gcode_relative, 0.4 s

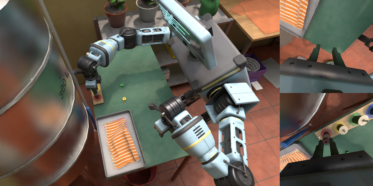R 655 -95 91, 0 0 -100, -24 -97 0, 20. L 380 272 164, 0 0 -100, -93 -36 0, 40. Base. Camera 588 579 983, -15 -54 -82, -96 27 0

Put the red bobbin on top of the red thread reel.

T1 G91 G1 X0.2 Y-0.1 Z-8.8 A0.0 B0.0 C0.0 S18.1
